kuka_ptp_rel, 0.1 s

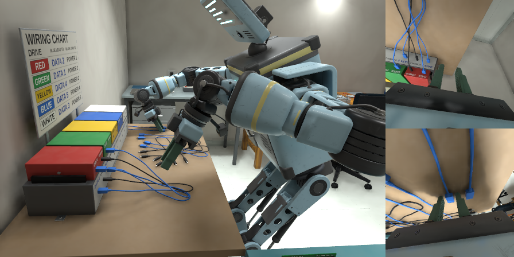R joints 106 48 -98 75 105 -98 -145, 473 -354 815, -50 8 -86, -15 -99 0, 28. L joints 103 87 -66 131 75 -77 46, 451 391 1003, 49 1 -87, 0 100 1, 28. Torso joints 405. Base. Camera 458 948 1288, -11 -93 -34, -99 10 5

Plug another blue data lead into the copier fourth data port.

R: PTP_REL {A1 0.06, A2 0.39, A3 0.07, A4 0.76, A5 -0.26, A6 0.42, A7 0.33}
R: GRIP(0.2)
L: PTP_REL {A1 0.00, A2 0.06, A3 0.00, A4 0.05, A5 0.01, A6 0.02, A7 0.00}
